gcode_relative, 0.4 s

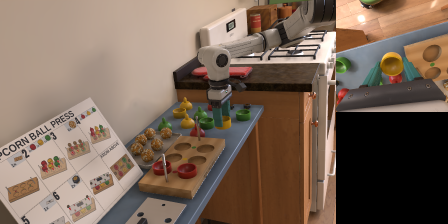R 662 -82 83, 0 0 -100, 21 98 0, 58. Base. Camera 389 1077 598, 36 -86 -36, -93 -33 -14

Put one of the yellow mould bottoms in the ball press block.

G91 G1 X4.4 Y88.0 Z7.7 A-0.1 B-0.1 C-12.3 S47.8
